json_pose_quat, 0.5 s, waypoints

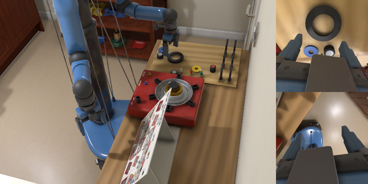R 402 -487 147, 4 -3 -100, -34 -94 2, 94. L 347 218 66, 0 -1 -100, 2 -100 1, 94. Base. Camera 1166 -1031 1259, -46 52 -71, 80 60 -8
{"right": {"position": [0.402, -0.487, 0.147], "rotation": [0.014, 0.985, -0.172, 0.023], "gripper": 0.094}, "left": {"position": [0.347, 0.218, 0.066], "rotation": [0.003, 1.000, 0.008, 0.000], "gripper": 0.094}, "base": [0.000, 0.000, 0.000]}

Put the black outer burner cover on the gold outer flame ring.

{"right": {"position": [0.402, -0.487, 0.146], "rotation": [0.014, 0.985, -0.172, 0.022]}, "left": {"position": [0.348, 0.220, 0.038], "rotation": [0.001, 1.000, 0.009, -0.001]}}
